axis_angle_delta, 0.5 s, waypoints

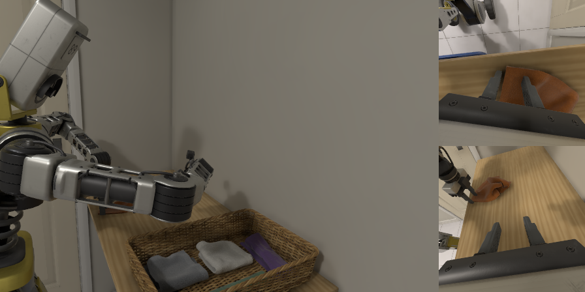R 485 -11 157, 3 82 -58, 100 -3 0, 45. L 292 266 20, 3 7 -100, 37 92 8, 40. Base. Camera 53 -903 532, 55 81 -21, 83 -55 4

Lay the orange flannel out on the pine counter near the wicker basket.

right position: 0.0 0.0 0.0
left position: 0.0 0.0 -0.3; rotation: -0.71 0.07 0.70 0.7
base: 0.0 0.0 0.0
